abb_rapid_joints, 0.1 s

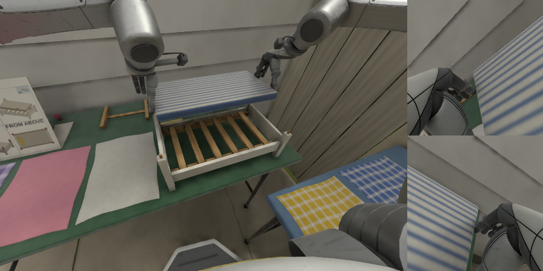R joints 106 91 -97 101 -89 56 -143, 617 -362 245, 3 4 -100, 100 -3 2, 98, tips 9 -6 133, 24 103 137, 7 113 135, -11 113 132. L joints 104 47 -73 105 -108 101 -94, 577 69 247, 2 14 -99, -97 -22 -5, 102, tips 9 6 133, 24 -110 136, 6 -113 135, -11 -113 131. Torso joints 569. Base. Head -12 46. Camera 134 -18 508, 68 -14 -72, -21 -98 0
T_ROB_R: MoveAbsJ [106.5,91.2,-97.5,101.0,-88.7,55.5,-143.3], vmax, fine, tool0;
T_ROB_R: g_MoveTo 98.0;
T_ROB_R: Set_thumb [9.4,-6.2,133.0];
T_ROB_R: Set_index [24.3,103.3,137.0];
T_ROB_R: Set_middle [6.6,112.8,135.3];
T_ROB_R: Set_ring [-11.2,112.8,131.7];
T_ROB_L: MoveAbsJ [104.1,47.4,-72.6,104.9,-108.5,100.5,-93.8], vmax, fine, tool0;
T_ROB_L: g_MoveTo 101.5;
T_ROB_L: Set_thumb [9.3,6.3,133.1];
T_ROB_L: Set_index [24.4,-110.2,135.6];
T_ROB_L: Set_middle [6.5,-112.6,135.3];
T_ROB_L: Set_ring [-11.4,-113.2,131.3];
Set_torso [568.8];
Set_base [0.0,0.0,0.0];
Set_head [-11.9,45.9];

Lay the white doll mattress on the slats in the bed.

T_ROB_R: MoveAbsJ [105.5,95.7,-97.7,102.7,-87.8,54.1,-147.1], vmax, fine, tool0;
T_ROB_R: g_MoveTo 97.6;
T_ROB_R: Set_thumb [9.5,-6.4,133.5];
T_ROB_R: Set_index [25.4,103.8,136.6];
T_ROB_R: Set_middle [6.6,113.0,135.3];
T_ROB_R: Set_ring [-11.2,112.4,131.6];
T_ROB_L: MoveAbsJ [108.4,43.7,-76.5,105.0,-105.1,100.1,-87.3], vmax, fine, tool0;
T_ROB_L: Set_thumb [9.8,5.9,133.7];
T_ROB_L: Set_index [24.5,-111.6,135.5];
Set_base [-0.2,-0.1,0.0];
